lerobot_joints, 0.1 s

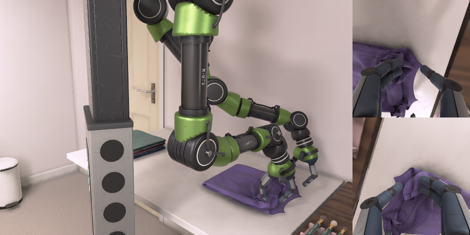R joints -22 -7 97 -25 -66 -122, 440 -103 62, -6 13 -99, -87 48 11, 36, tips 0 -27 145, 12 26 147, -12 26 147. L joints -21 33 44 27 -55 125, 620 -18 63, -6 12 -99, 42 -90 -13, 37, tips 0 27 146, 12 -26 147, -12 -26 147. Torso joints 745. Base. Camera -203 -886 590, 32 92 -25, 95 -33 1
{"right_j1.pos": -21.9, "right_j2.pos": -7.2, "right_j3.pos": 97.1, "right_j4.pos": -25.2, "right_j5.pos": -66.1, "right_j6.pos": -122.1, "right_grip.pos": 29, "right_thumb_x.pos": 0.0, "right_thumb_y.pos": -27.4, "right_thumb_z.pos": 145.5, "right_index_x.pos": 11.5, "right_index_y.pos": 26.1, "right_index_z.pos": 146.7, "right_middle_x.pos": -11.5, "right_middle_y.pos": 26.1, "right_middle_z.pos": 146.6, "left_j1.pos": -21.1, "left_j2.pos": 32.7, "left_j3.pos": 43.6, "left_j4.pos": 27.0, "left_j5.pos": -54.7, "left_j6.pos": 124.8, "left_grip.pos": 29, "left_thumb_x.pos": 0.0, "left_thumb_y.pos": 27.4, "left_thumb_z.pos": 145.7, "left_index_x.pos": 11.5, "left_index_y.pos": -26.3, "left_index_z.pos": 146.7, "left_middle_x.pos": -11.5, "left_middle_y.pos": -26.1, "left_middle_z.pos": 146.9, "t1.pos": 745.2, "forward.pos": 0.0, "left.pos": 0.0, "turn_left.pos": 0.0}

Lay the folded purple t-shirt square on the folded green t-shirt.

{"right_j1.pos": -25.1, "right_j2.pos": -7.0, "right_j3.pos": 98.7, "right_j4.pos": -31.1, "right_j5.pos": -70.6, "right_j6.pos": -117.9, "right_grip.pos": 30, "right_thumb_x.pos": 0.0, "right_thumb_y.pos": -27.8, "right_thumb_z.pos": 145.4, "right_index_x.pos": 11.5, "right_index_y.pos": 26.4, "right_index_z.pos": 146.7, "right_middle_x.pos": -11.5, "right_middle_y.pos": 27.1, "right_middle_z.pos": 146.6, "left_j1.pos": -20.0, "left_j2.pos": 29.0, "left_j3.pos": 51.6, "left_j4.pos": 30.2, "left_j5.pos": -56.6, "left_j6.pos": 123.7, "left_grip.pos": 30, "left_thumb_x.pos": 0.0, "left_thumb_y.pos": 27.9, "left_thumb_z.pos": 145.7, "left_index_x.pos": 11.5, "left_index_y.pos": -26.3, "left_index_z.pos": 146.6, "left_middle_x.pos": -11.5, "left_middle_y.pos": -26.5, "left_middle_z.pos": 146.9, "t1.pos": 745.2, "forward.pos": 0.1, "left.pos": -0.2, "turn_left.pos": 0.0}
